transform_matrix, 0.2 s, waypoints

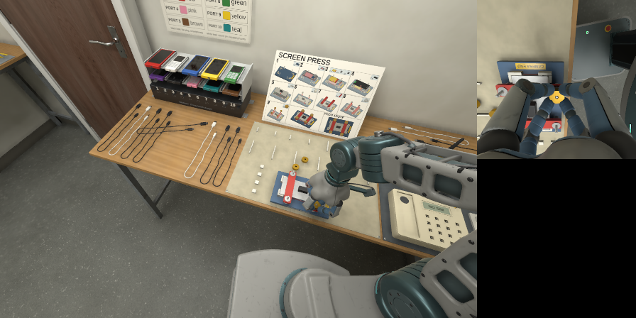R 335 -41 60, 0 0 -100, -57 82 0, 19, tips 0 -18 157, 19 0 157, 0 20 157, -19 0 157. Base. Camera 13 173 690, 59 8 -80, 13 -99 0
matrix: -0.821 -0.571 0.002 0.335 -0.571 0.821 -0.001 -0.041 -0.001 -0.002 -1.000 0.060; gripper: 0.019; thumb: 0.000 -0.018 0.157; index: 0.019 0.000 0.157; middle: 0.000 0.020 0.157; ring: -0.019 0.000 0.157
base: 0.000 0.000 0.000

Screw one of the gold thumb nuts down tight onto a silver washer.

matrix: -0.996 -0.084 0.001 0.335 -0.084 0.996 -0.002 -0.041 -0.001 -0.002 -1.000 0.057; gripper: 0.004; thumb: 0.000 -0.003 0.150; index: -0.002 0.001 0.145; middle: -0.001 -0.004 0.145; ring: 0.004 0.001 0.144
